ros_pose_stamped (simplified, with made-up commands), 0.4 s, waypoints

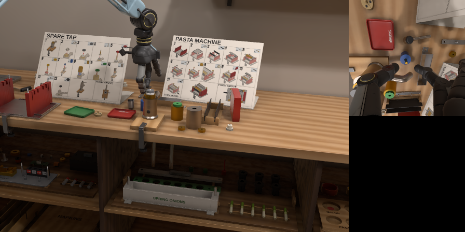R 780 -366 110, 9 0 -100, 100 3 9, 39, tips 0 -32 176, 30 125 157, 0 30 178, -30 122 159. Camera -794 -851 600, 91 21 -35, 23 -97 3
pose: {position: {x: 0.7795, y: -0.3661, z: 0.1097}, orientation: {x: 0.697, y: 0.715, z: 0.031, w: 0.033}}
gripper: {position: 0.0386}
thumb: {thumb_x: 0.0000, thumb_y: -0.0323, thumb_z: 0.1761}
index: {index_x: 0.0303, index_y: 0.1247, index_z: 0.1567}
middle: {middle_x: 0.0000, middle_y: 0.0297, middle_z: 0.1778}
ring: {ring_x: -0.0303, ring_y: 0.1221, ring_z: 0.1594}

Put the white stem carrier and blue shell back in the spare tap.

pose: {position: {x: 0.7796, y: -0.3662, z: 0.1035}, orientation: {x: 0.697, y: 0.715, z: 0.032, w: 0.033}}
gripper: {position: 0.0306}
thumb: {thumb_x: 0.0000, thumb_y: -0.0263, thumb_z: 0.1761}
index: {index_x: 0.0303, index_y: 0.1248, index_z: 0.1566}
middle: {middle_x: 0.0000, middle_y: 0.0257, middle_z: 0.1778}
ring: {ring_x: -0.0303, ring_y: 0.1248, ring_z: 0.1567}
